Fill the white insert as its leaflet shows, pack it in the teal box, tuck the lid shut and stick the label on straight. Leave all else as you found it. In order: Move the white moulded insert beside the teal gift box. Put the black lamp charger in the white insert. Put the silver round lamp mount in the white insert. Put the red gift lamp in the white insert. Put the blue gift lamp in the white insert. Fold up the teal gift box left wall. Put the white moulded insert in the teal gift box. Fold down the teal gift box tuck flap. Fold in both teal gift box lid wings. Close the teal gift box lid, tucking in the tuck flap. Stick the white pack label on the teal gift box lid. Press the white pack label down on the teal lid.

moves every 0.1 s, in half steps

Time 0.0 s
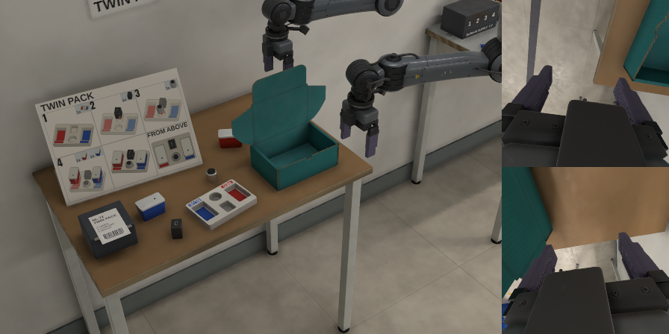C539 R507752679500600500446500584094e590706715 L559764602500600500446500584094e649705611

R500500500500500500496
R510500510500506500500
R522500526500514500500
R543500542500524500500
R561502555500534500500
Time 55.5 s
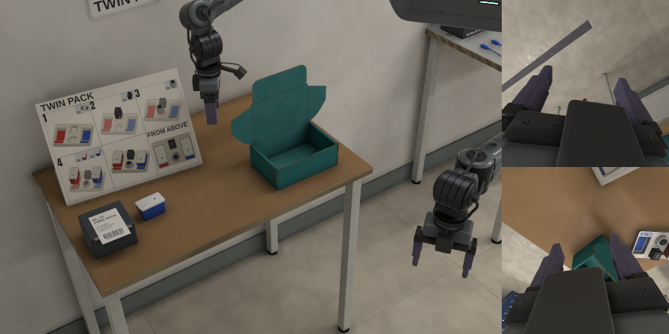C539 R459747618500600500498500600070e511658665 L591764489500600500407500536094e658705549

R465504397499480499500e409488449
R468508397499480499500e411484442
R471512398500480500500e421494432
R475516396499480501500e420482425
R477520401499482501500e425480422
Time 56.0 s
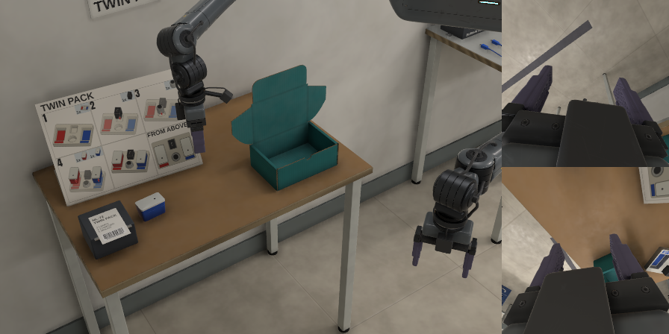C539 R451750589500600500479500598070e486654647 L591764489500600500407500536094e658705549

R479522403500482500500e437490417
R485524412499482499500e451498420
R486524422500484500500
R490528423500486500500
R495536411497482500500
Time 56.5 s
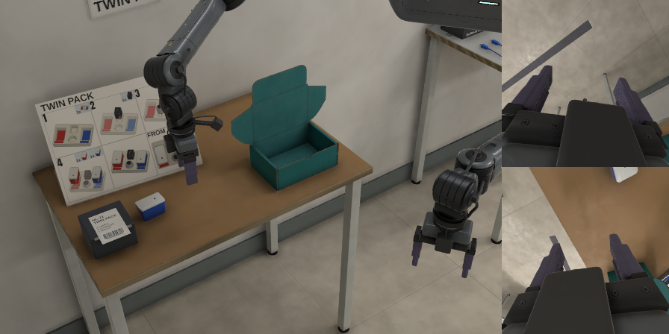C539 R447757565501600500464500593070e476658625 L591764489500600500407500536094e658706549

R496544404499480501500
R498546402500480500500
R501548402500480500500
R503552411499482501500
R507548424499484501500
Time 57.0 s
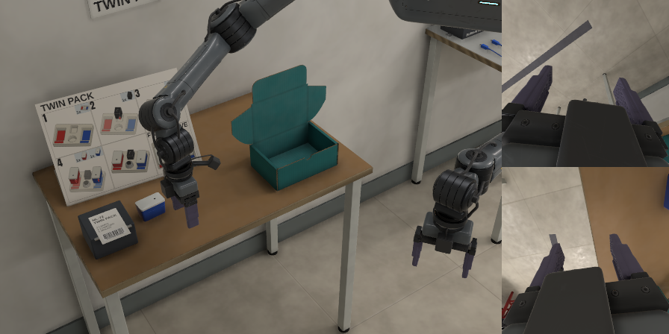C539 R446771539501600500447501585070e480673598 L591764489500600500407500536094e658706549

R505536445500488503500
R502524465500492503500
R502512484500496500500
hold
hold
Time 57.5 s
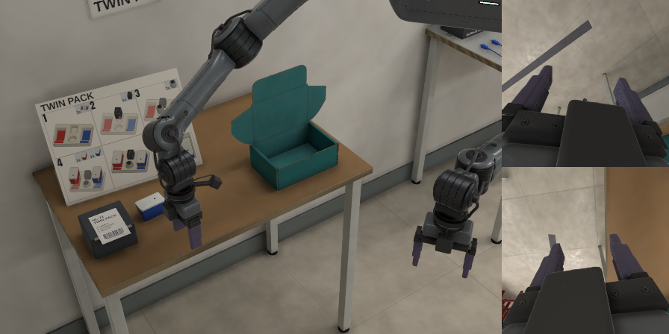C539 R448777530500600500441500581070e482675587 L591764489500600500407500536094e658706549

hold
hold
B498498500
B494492500
B487482500
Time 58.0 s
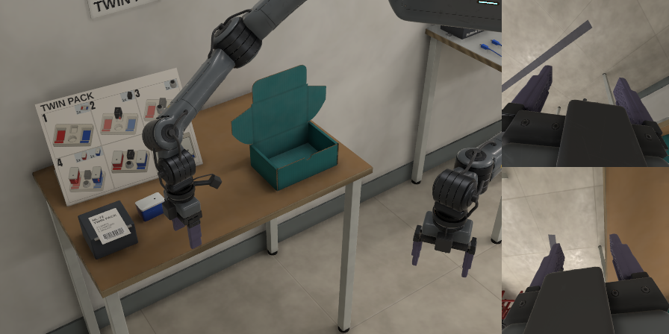C539 R447777532500600500441501581070e481675589 L590764490500600500407500536094e657706551

B479471499
B472462499
B468456500
B466452500
B465451499
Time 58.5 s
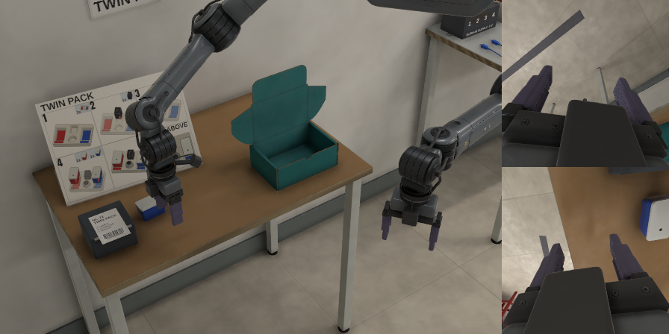C539 R432777554500600500441500581070e467675611 L575764512500600500407500536094e642706573

B465452499
B468456500
B473462500
B479470500
B485480500
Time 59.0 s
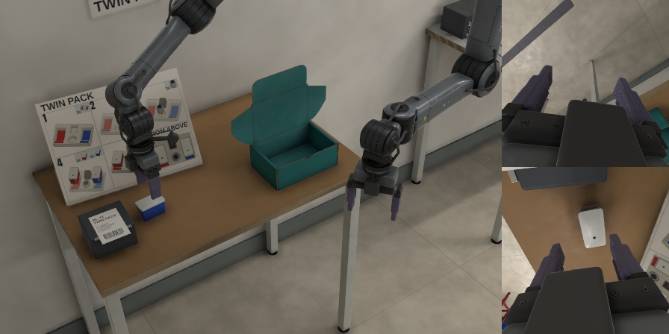C539 R416776579500600500442500581070e452675635 L559764537500600500407500536094e627706596

B493490500
hold
hold
hold
hold
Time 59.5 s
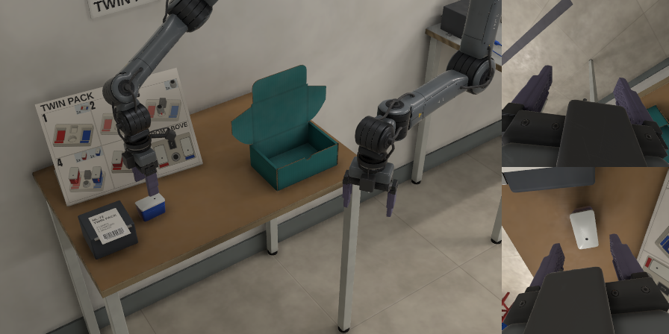C539 R415777581500600500441500581070e450675638 L558764538500600500407500536094e625706599

hold
hold
R501516499
R502532496
R502544496
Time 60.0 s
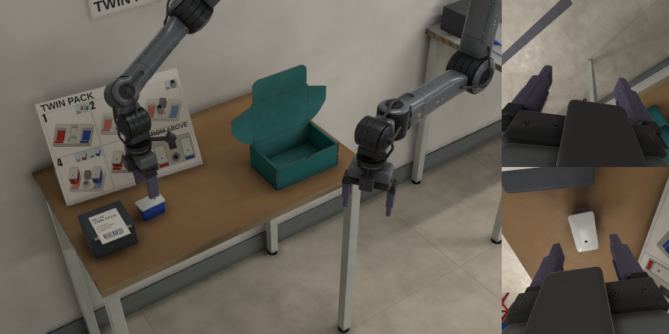C539 R415780581500600500442500581070e451676636 L558764539500600500407500536094e625706599

R500552497
R500550500
R501542499
R499534499
R500526500
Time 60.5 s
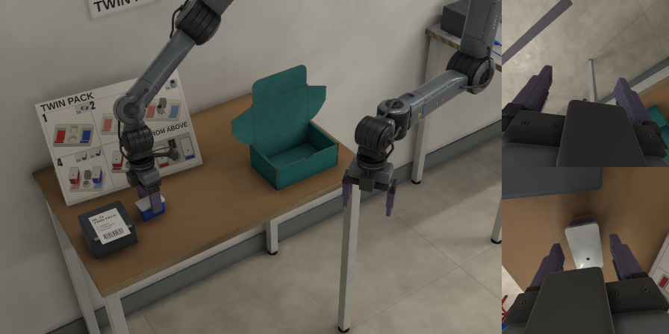C539 R415793580501600500441500581070e457678623 L558764539500600500407500536094e625706599

R500514500
hold
hold
R499500501501500501460
R500500500501500501460
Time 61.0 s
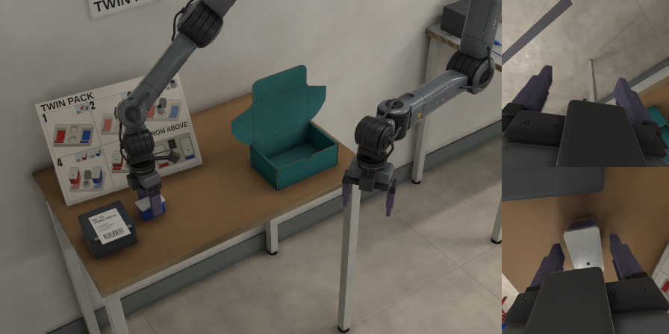C539 R415794580500600500441500581070e458677620 L558764539500600500407500536094e625706599

R500500500500500500460
hold
hold
hold
hold
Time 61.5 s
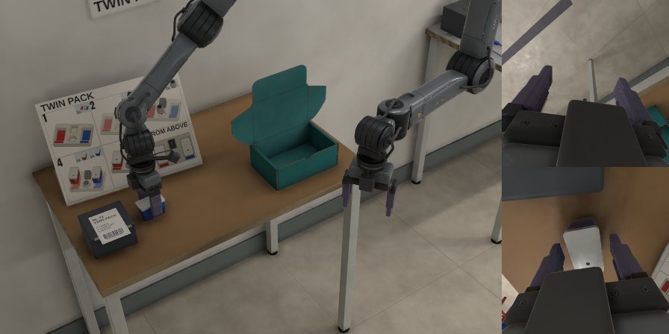C539 R415794580500600500441500581064e458677620 L558764539500600500407500536094e625706599

R500500500500500500460
R500500500500500500460
R500500500500500500490
R500500500500500500490
R500500500500500500490
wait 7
R501500499
hold
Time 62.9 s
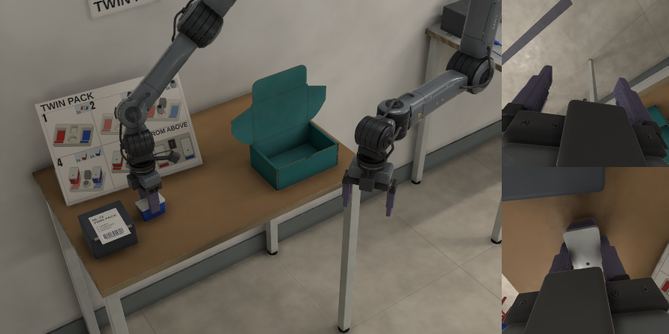C539 R415794580500600500441500581042e458677620 L558764539500600500407500536094e625706599

hold
hold
R499478499 L507508485500508497500
R500454500 L516518465499516493500
R503436503500498500500 L524528444497526489500
R514430506499496501500 L531536429496532487500
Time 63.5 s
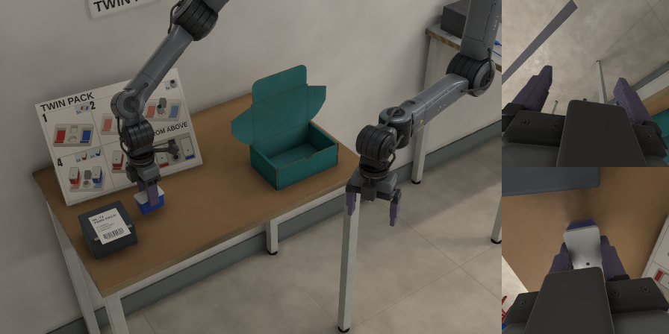C539 R415786581499600500441499581042e453677632 L561768532505600499412505547094e624705594

R541442514497486503500 L534540420496534487500
R566456525498478504500 L534540423495532489500
R583466531497474506500 L534538426496522493500
R590468530496470507500e488478580 L531536429497510497500
R593470527496468507500 L521528447
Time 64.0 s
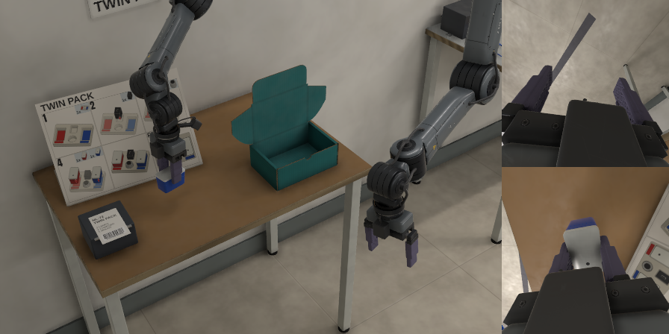C539 R434773587494600497426498567042e449674657 L571779510513599494426514566094e622702579

R593470525496468507500 L515518464
R596468522494468506500 L507510482
R596468519493468507500
R594468515493468507500
R597468512493468504500 L501500501
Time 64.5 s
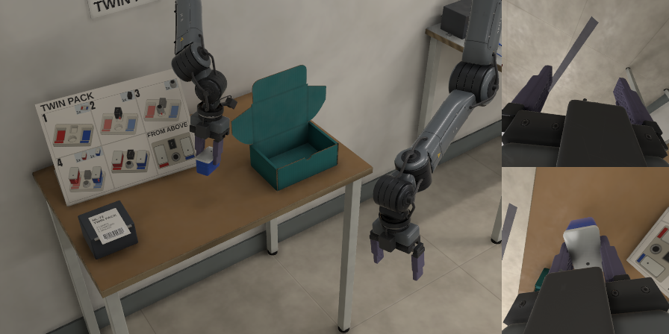C539 R460764593489599488409495541042e447668670 L572781505513599493426514566094e621701576

R597468506493466504500
R598468503491466505500
R598466501491468505500
R598466498491468505500
R601466492490468504500
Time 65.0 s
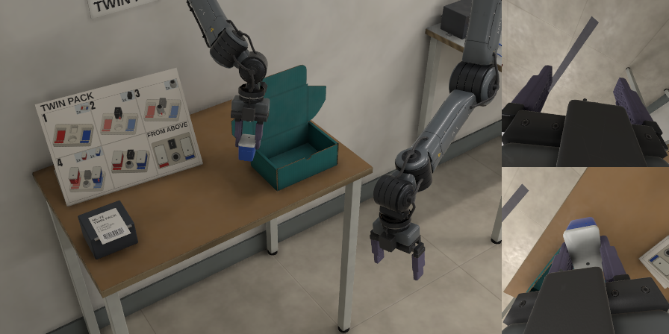C539 R487754594489597477401492511042e450670673 L573781505513599493426514566094e621701576

R599466491491468503500
R598466486490466501500
R598466481490466501500
R599466479490468501500
R599466477489468500500
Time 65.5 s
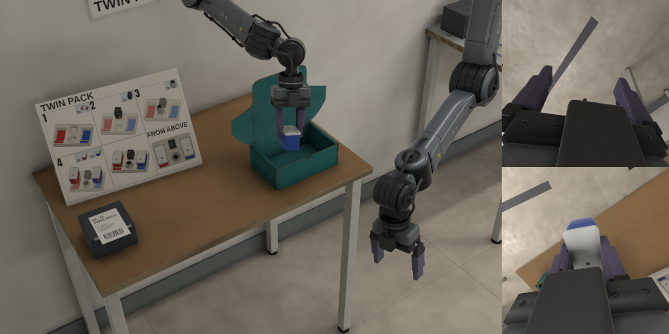C539 R515745590497594465403489480042e455678669 L573781505513599493426514566094e621701576

R597466474489468500500
R595466472492468500500
R597466468490468498500
R600468468490468498500
R593466461490468498500
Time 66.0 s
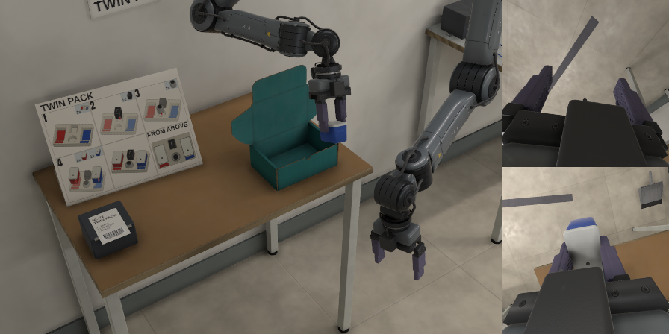C539 R543735582509590457413486452042e464689654 L573781505513599493426514566094e621701576

R597468462493470496500e601564487
R593468461492472497500e602556482
R583470459492472497500e595544481
R564476469493478496500e577528485
R543482478494486497500e551512487
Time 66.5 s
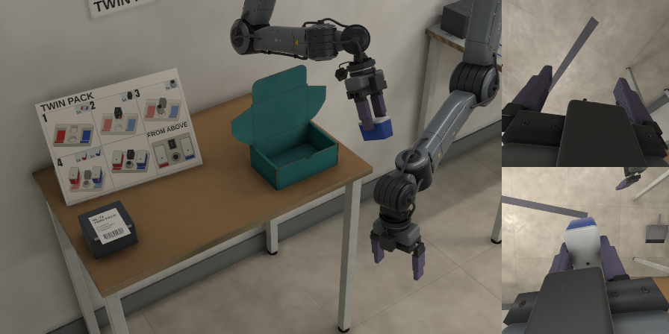C539 R566727572524586455428484432042e490702650 L573781505513599493426514566094e621701576

R521492488499492499500e526506492
Re507500499
hold
hold
R501498501
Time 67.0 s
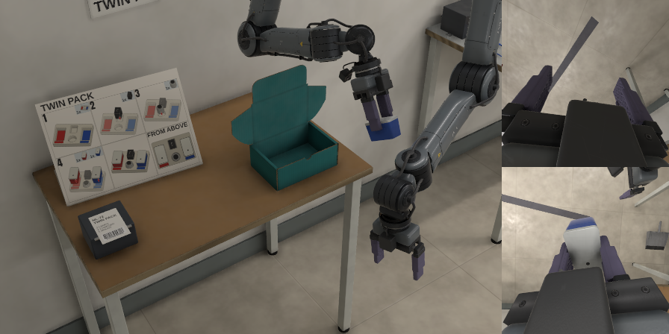C539 R569726570526586455431484430042e493703649 L573781505513599493426514566094e621701576

B500500493
B499498481
B498496467
B498494454
B497493443
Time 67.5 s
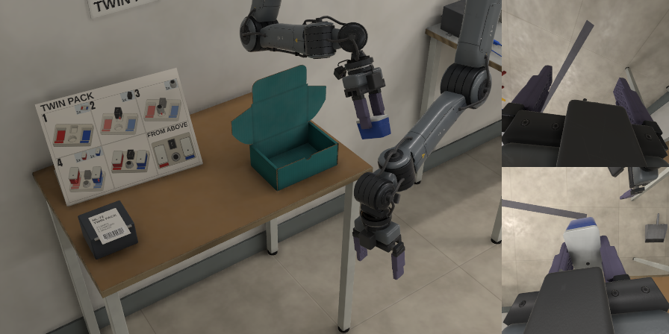C539 R562726573522586453424485437042e495703658 L559781507512599492433514573094e614701573

B497492436
B496492431
B496491429
R500500500 L500500500 B496491431
B497492436
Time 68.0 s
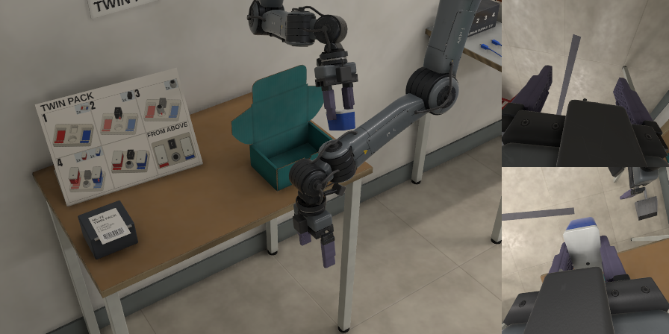C539 R543726582509586449410485459042e500703683 L523781520510599489454514588094e593701569

B497494444
B498495454
B498496466
L500500500500500500500 B499497480
B500499491
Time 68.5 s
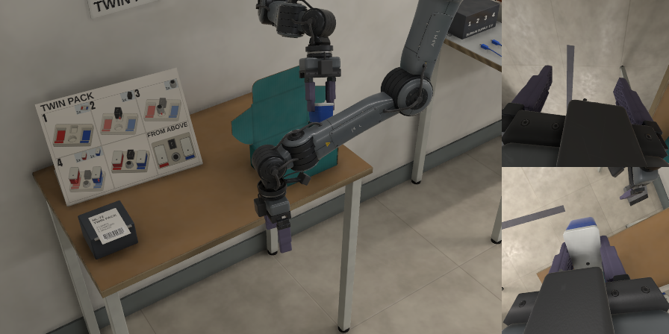C539 R532726590500586448405484473042e506703696 L503781532508599488469514594094e580700569

B500499490
B501497478
B501495463
B501493450
B501492440
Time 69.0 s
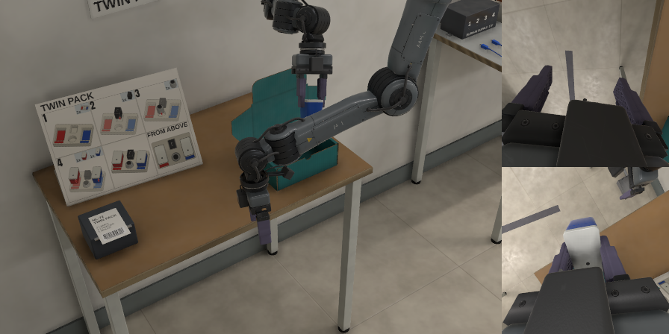C539 R525726596495586449403485484042e511703704 L490781542506599487479514597094e570701570

B501492434
B501491430
B501490429
L500500500 B501491431
B500492438
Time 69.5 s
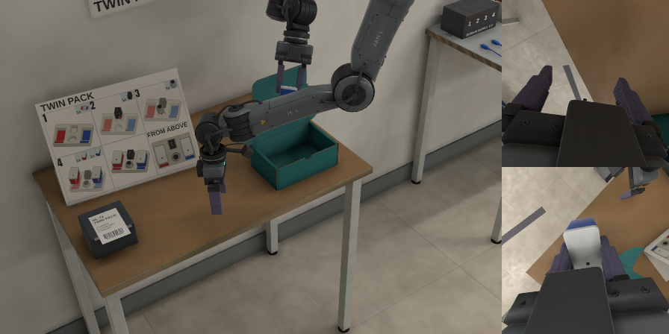C539 R511726614482586452402485510042e526703721 L462781571503599486506514599094e548700577

B500493447
B501494457
B501496470
B500498484
hold
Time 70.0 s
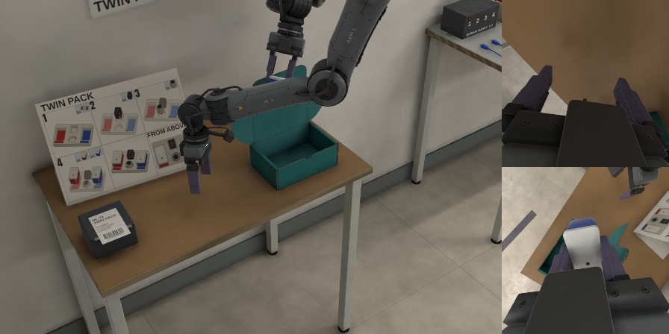C539 R506726625475586455404484525042e536703729 L451781589501599485520514597094e536700583

hold
hold
hold
hold
hold
R496498498
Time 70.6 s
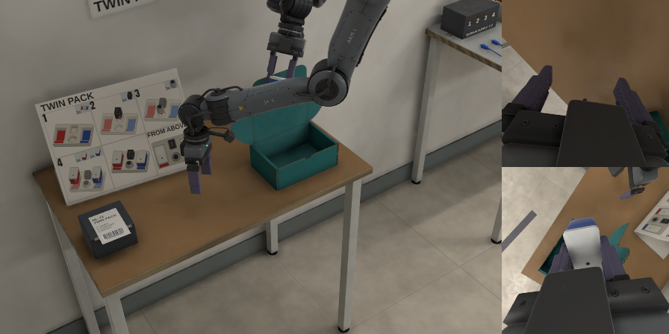C539 R506726624475586455404485524042e536703729 L451781589501599485520514597094e536701583

R489492497500498503500
R479486495503498506500
R466480494503496509500e522506474
R454472489503496511500e520506472
R441462490503494514500e511506465
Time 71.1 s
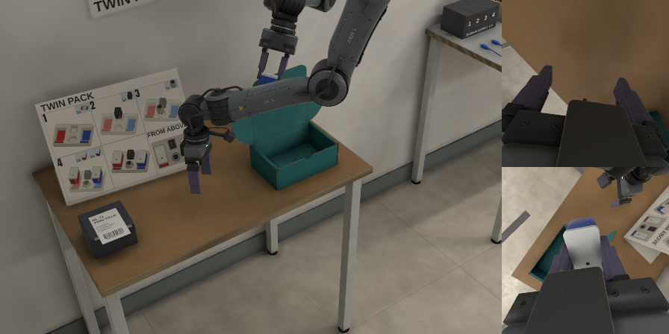C539 R498722623471585456405478521042e542705723 L451781589501599485520514597094e536701583

R427454493504492518500e498504463
R415446495505492523500e479502470
R409440501504492524500e467500477
R406436509504492527500e459496486
R409438518504492527500e459496495
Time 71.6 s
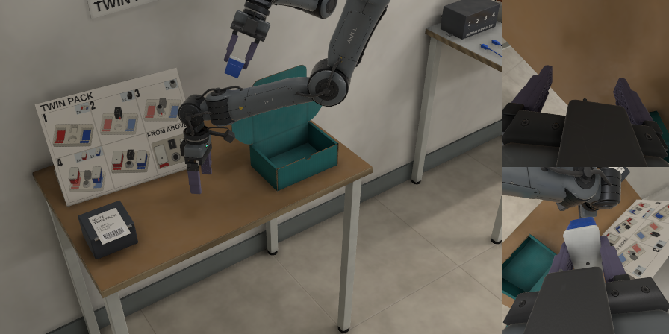C539 R475707622458579456410459512042e538705713 L451781589501599485520514597094e536700583

R416442522504494524500e463496502
R427448523502494523500e469496505
R440456524502496520500e476496507
R453466523501498516500e483498505
R469478516500498511500e491500503
